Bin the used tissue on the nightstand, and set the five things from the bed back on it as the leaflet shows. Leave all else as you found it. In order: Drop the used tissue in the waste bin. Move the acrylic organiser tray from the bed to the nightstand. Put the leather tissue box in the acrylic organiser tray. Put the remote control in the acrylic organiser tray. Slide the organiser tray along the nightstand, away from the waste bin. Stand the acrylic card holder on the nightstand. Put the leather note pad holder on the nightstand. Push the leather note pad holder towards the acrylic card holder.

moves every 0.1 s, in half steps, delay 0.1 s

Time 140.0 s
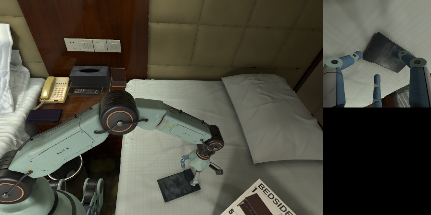C545 R549703349490599497407490464076t500454646i540523647m460523647e478602344

R500514500
hold
hold
hold
hold
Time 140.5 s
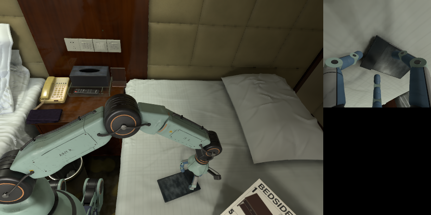C545 R549707349491599496407490465076t500454646i540523647m460523647e478603344

R501498501
hold
hold
hold
R499530499
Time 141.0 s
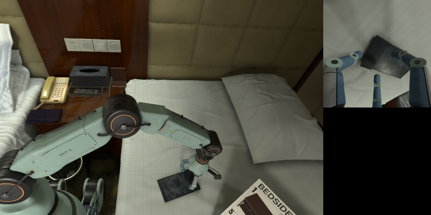C545 R549707349491599496407490465076t500454646i540523647m460523647e478603344

R500556497
R500542497
hold
R500508500
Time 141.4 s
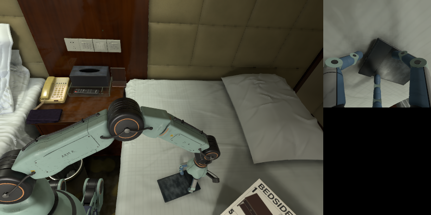C545 R549713348490599496407490465077t500454646i540523646m460523646e480607344

R500508500t500512500i490494500m510494500
hold
Rt500512500i490494500
Rt500512500i490494500m510494500
Rt500499500i490494500m510494500
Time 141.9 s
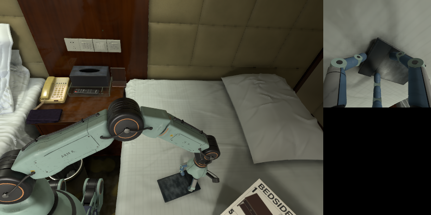C545 R549713348490599496407489465060t500465647i533520647m466520646e480607344

Ri490493500m510494500
Ri490493500m510494500
Ri490494500m510494500
Ri490494500m510494500
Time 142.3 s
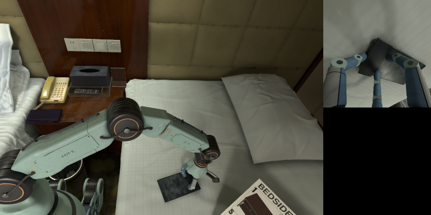C545 R549713348490599496407489465047t500463647i525515647m475515646e480607344

Rt500505499i496497498m503498499
Rt500512497i490493494m509494495
Rt500518495i484490491m515490491
Rt500518494i483489491m516489491
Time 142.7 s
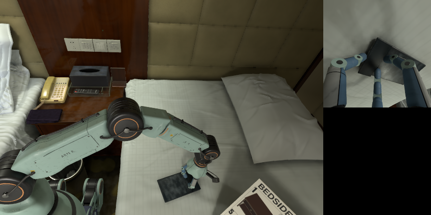C545 R549714348490599496407490465038t500465646i518513645m482513645e480607344

Rt500518494i486488493
R500496500m510489494
R500476500m509489495
R500448500
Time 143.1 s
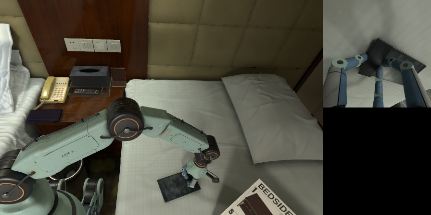C545 R549713348490599496407490465031t500466646i511513643m487513643e479605344

R499424499
R500432500
R500466500
hold
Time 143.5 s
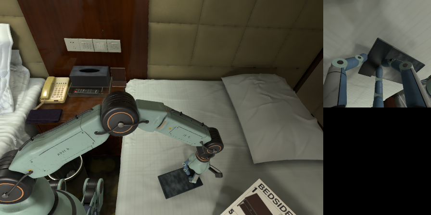C545 R549700348491600496407490465030t500466646i511513643m487513643e476599344

hold
R486500551500490500500
R470500600500478500500
R464498614499476499500
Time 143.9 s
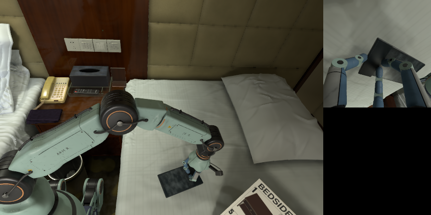C545 R547699356491600496409490460030t500466646i511513643m488513643e474598349

R464500606500476500500
R463500599500478500500
R458500597500478500500
R450498594500478500500
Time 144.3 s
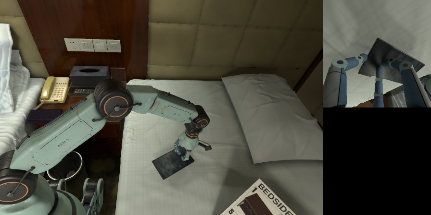C545 R538700379493600494417490445030t500466646i511513643m488513643e467598360

R443498596500476500500
R434500601500474500500
R424500606500472500500
R417498607500472500500
